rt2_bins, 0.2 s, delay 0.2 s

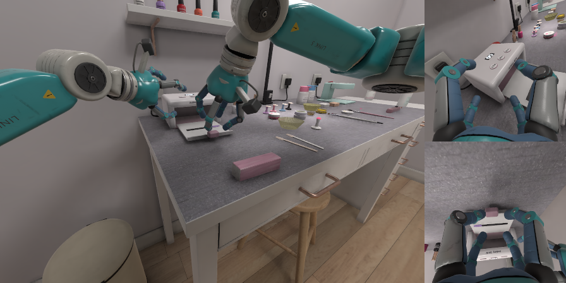R 477 -226 811, 47 6 -88, 67 63 39, 46, tips 0 -31 123, 29 0 122, 0 29 123, -31 0 123. L 609 -153 856, 59 -76 -26, -66 -64 40, 88, tips 0 51 123, 50 0 123, 0 -50 123, -50 0 123. Camera 160 -45 917, 80 -44 -41, -48 -88 0

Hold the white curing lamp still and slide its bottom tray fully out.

0 123 128 152 128 128 128 134 128 125 128 131 128 128 128 131 128 125 128 128 120 138 137 128 128 128 78 128 128 128 128 128 128 128 128 128 128 128 128
